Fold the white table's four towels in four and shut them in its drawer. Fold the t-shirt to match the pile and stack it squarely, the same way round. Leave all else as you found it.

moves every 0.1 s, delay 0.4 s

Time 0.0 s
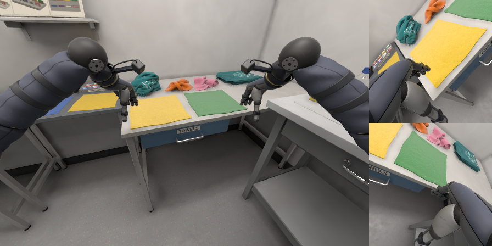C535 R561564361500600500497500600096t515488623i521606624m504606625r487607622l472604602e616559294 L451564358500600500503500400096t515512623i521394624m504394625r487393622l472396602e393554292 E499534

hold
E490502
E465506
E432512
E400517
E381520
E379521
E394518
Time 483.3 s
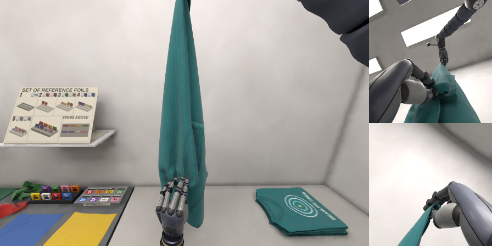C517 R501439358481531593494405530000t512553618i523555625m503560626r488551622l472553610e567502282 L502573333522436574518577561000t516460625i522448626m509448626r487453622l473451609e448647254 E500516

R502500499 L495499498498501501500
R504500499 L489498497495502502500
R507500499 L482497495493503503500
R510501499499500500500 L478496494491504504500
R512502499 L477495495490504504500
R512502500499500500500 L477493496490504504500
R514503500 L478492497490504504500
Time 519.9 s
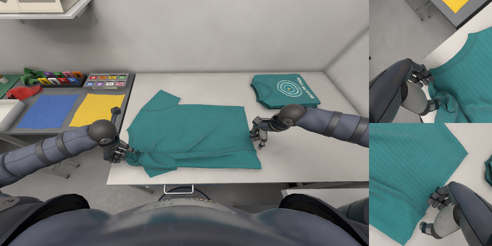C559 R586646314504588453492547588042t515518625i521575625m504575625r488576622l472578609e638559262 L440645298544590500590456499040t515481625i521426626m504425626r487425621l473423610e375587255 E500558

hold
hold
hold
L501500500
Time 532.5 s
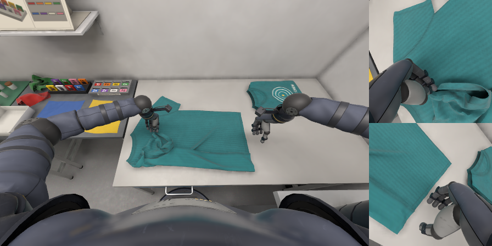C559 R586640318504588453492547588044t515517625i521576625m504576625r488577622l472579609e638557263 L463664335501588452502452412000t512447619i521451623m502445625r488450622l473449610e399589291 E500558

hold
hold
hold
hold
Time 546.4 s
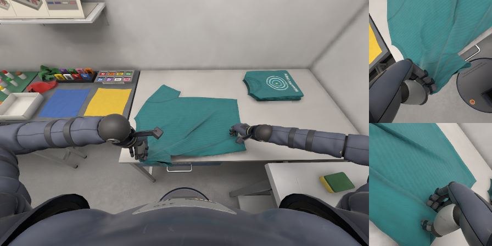C559 R573675332503600492464508593030t515525624i521569625m504571625r488569622l473571609e630577272 L463631287501587450502450413000t513447619i521451623m502444625r488450622l473449610e382579278 E500558

Rt501509499i500496500m500498500r500494500l500495500
R500500498499500499500t502522494i500489497m500495498
R501500498498500499500t503534487i499482494m500491497l500496500
R501499498498500499500t504536482i499479492m500488496r500497500l500497500
R501500497498500499500t503524488i499485495r500497500l500496500
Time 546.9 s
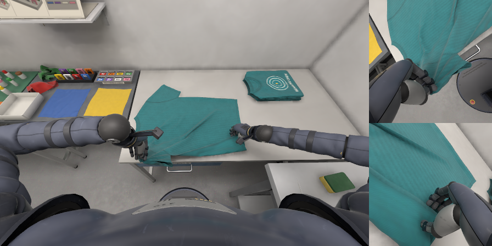C559 R573676332503600493464508593032t515523624i521571625m504571625r488571622l473573609e630577271 L463631287501587450502450413000t513447619i521451623m502444625r488450622l473449610e382579278 E500558

R501500497498500499500t503521489i500484495m500493499r500496500l500496500
R501500498t503521488i500482494m500494499r500496500l500496500
R500500498498500500500t503522487i500480492m501492498r500495500l500496500
R500500498498500500500t503523487i498480492l500496500
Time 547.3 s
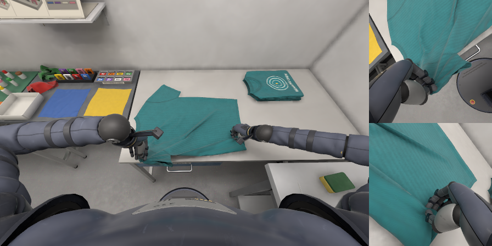C559 R573675331504599491464510593000t516546618i520560623m504562622r488565622l473567609e630577272 L463631287501587450502450413000t513447619i521451623m502444625r488450622l473449610e382579278 E500558

R501499498498500499500t504524486i498479492m501492498r500497500
R501500497498500499500m500491497r500498500l500497500
R501500498498500499500t505524485i499477491r500498500
R501500498t504525484m500490496r500497500l500497500
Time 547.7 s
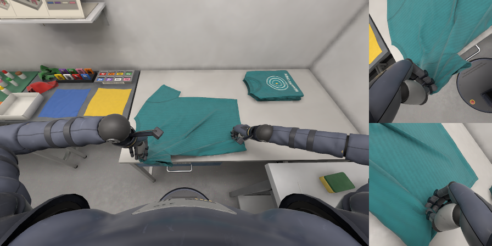C559 R574676330505599488464513592000t516548618i522560624m504559623r488560622l472562609e630576272 L463631287501587450502450413000t513447619i521451623m502444625r488450622l473449610e382579278 E500558

R500500498499500500500i496478490
Rt505526484i497477490m501490496r500498500l500498500
R500499500
Rr500499500
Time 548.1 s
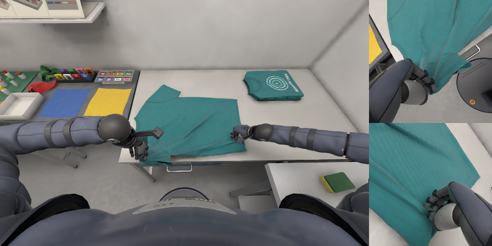C559 R574676329506599485464516592000t516549619i524559625m504558624r488557622l472558609e630575273 L463631287501587450502450413000t513447619i521451623m502444625r488450622l473449610e382579278 E500558

Rt504526484i495477490m500489495r500498500l500499500
Rm500488495
Rl500499500
Rt506526484i497476489m502487495l500498500
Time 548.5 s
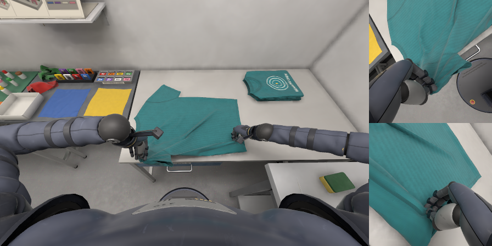C559 R574675328506599484464517592000t516550619i525558625m504558624r488554622l472556609e630575273 L463631287501587450502450413000t513447619i521451623m502444625r488450622l473449610e382579278 E500558

Rt507526483r500499500
hold
Rt506527482i496475488m501486493r500498500
Rl500499500
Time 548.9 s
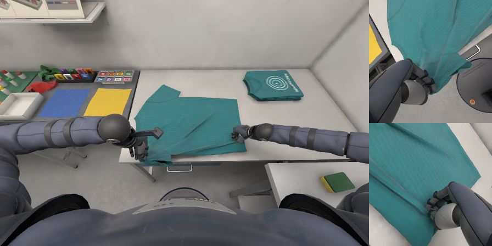C559 R574675328506599484464517592000t513551619i521558626m503558625r488552622l472555609e630575273 L463631287501587450502450413000t513447619i521451623m502444625r488450622l473449610e382579278 E500558

hold
hold
hold
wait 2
R502495497498501499500
